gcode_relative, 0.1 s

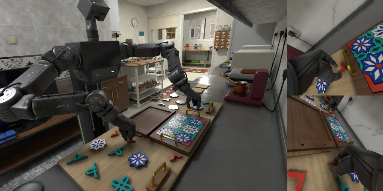R 479 -199 935, 0 0 -100, 79 61 0, 0, tips 12 30 105, 13 48 106, 5 37 59, -8 34 53, -18 33 47. L 610 165 950, 0 0 -100, -96 -27 0, 9, tips 13 -24 104, 13 -54 105, 5 -36 62, -8 -34 56, -18 -33 50. Base. Camera 844 -537 1294, -59 73 -34, 79 61 -5

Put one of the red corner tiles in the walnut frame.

T1 G91 G1 X0.5 Y9.5 Z5.6 A0.0 B0.0 C4.5 S0.0
T2 G91 G1 X0.0 Y0.0 Z0.0 A0.0 B0.0 C0.0 S9.0
